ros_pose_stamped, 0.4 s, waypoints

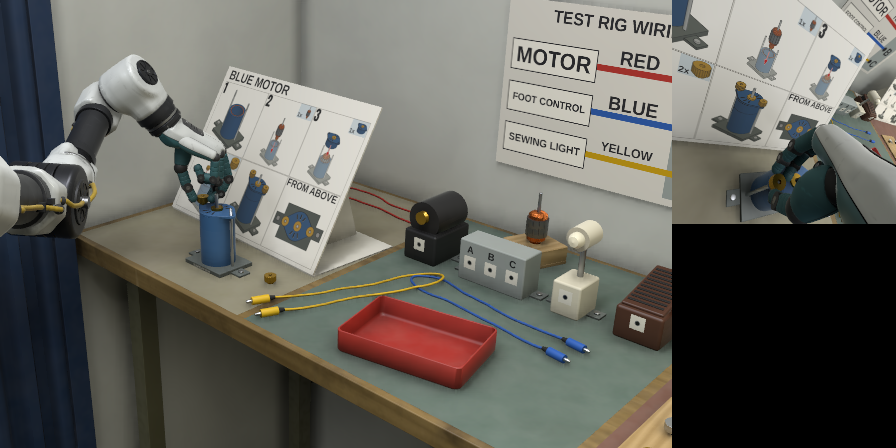R 671 -270 978, 1 0 -100, 31 -95 0, 15, tips 15 31 124, 24 61 126, 6 61 125, -10 40 66, -22 39 60. Base. Camera -661 -599 1477, 92 7 -38, 9 -100 2
pose: {position: {x: 0.6708, y: -0.2699, z: 0.9782}, orientation: {x: -0.988, y: -0.156, z: -0.003, w: 0.000}}
gripper: {position: 0.0152}
thumb: {thumb_x: 0.0147, thumb_y: 0.0308, thumb_z: 0.1245}
index: {index_x: 0.0241, index_y: 0.0609, index_z: 0.1258}
middle: {middle_x: 0.0064, middle_y: 0.0611, middle_z: 0.1249}
ring: {ring_x: -0.0097, ring_y: 0.0398, ring_z: 0.0662}
little: {little_x: -0.0216, little_y: 0.0392, little_z: 0.0596}
base: {forward: 0.0000, left: 0.0000, turn_left: 0.000}

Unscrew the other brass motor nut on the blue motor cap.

pose: {position: {x: 0.6722, y: -0.2698, z: 0.9782}, orientation: {x: -1.000, y: -0.025, z: -0.001, w: 0.001}}
gripper: {position: 0.0000}
thumb: {thumb_x: 0.0158, thumb_y: 0.0386, thumb_z: 0.1225}
index: {index_x: 0.0233, index_y: 0.0558, index_z: 0.1244}
middle: {middle_x: 0.0063, middle_y: 0.0588, middle_z: 0.1250}
ring: {ring_x: -0.0097, ring_y: 0.0398, ring_z: 0.0642}
little: {little_x: -0.0210, little_y: 0.0392, little_z: 0.0582}
